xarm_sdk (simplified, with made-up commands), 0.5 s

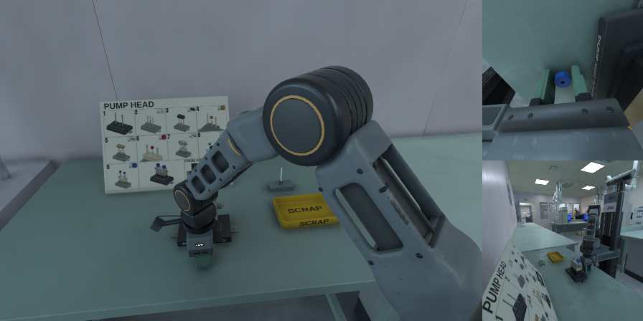R 389 332 15, 1 0 -100, 100 5 1, 31. Base. Camera -86 253 544, 87 -3 -49, -5 -100 -2
arm.set_servo_cartesian([389.3, 332.2, 15.5, 179.7, -0.2, 93.1])
arm.set_gripper_position(279)
base.move(0.0, 0.0, 0.0)

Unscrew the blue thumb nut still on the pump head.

arm.set_servo_cartesian([397.2, 334.1, 100.1, 180.1, -0.3, 84.5])
arm.set_gripper_position(308)
base.move(0.2, 0.0, 0.0)
